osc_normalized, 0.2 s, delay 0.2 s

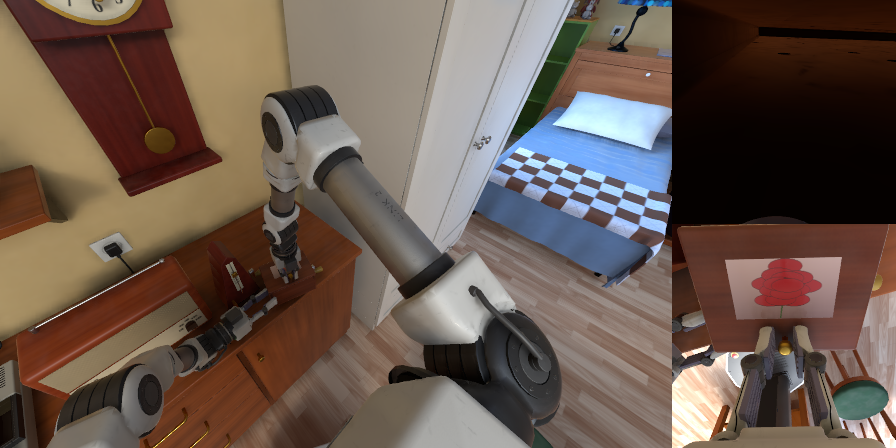R 549 -286 108, 5 -2 -100, -27 -96 1, 18. L 563 -204 55, 9 -99 -8, 100 9 0, 31. Camera 115 -58 779, 52 -50 -69, -70 -72 0

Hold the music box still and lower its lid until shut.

[0.002, 0.003, 0.011, 0.011, -0.007, -0.014, 0.09, 0.001, 0.010, 0.005, 0.000, 0.000, 0.000, 0.08]
